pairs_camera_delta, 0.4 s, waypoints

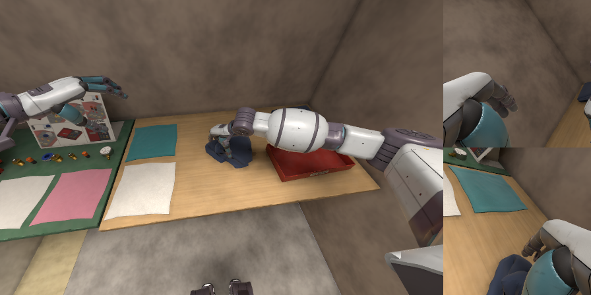R -10 -2 766, 0 64 76, -69 -55 47, 85, tips 21 -13 152, 21 130 153, 8 54 93. L -342 -112 467, 32 16 93, -48 88 2, 100, tips 21 2 154, 30 -118 155, 6 -119 155. Base. Camera 695, 0 -64 -77

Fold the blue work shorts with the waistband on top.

R: position x=-19 y=+14 z=+7 rotation rx=+0.0 ry=-0.6 rz=-1.4 grip=-23 thumb thumb_x=+0 thumb_y=+17 thumb_z=+1 index index_x=+0 index_y=-16 index_z=+2 middle middle_x=+0 middle_y=+0 middle_z=+0 | L: position x=+0 y=+0 z=+0 grip=-1 thumb thumb_x=+0 thumb_y=+0 thumb_z=+0 index index_x=+0 index_y=+0 index_z=+0 middle middle_x=+0 middle_y=+0 middle_z=+0 | base forward=+0 left=+0 turn_left=+0.0
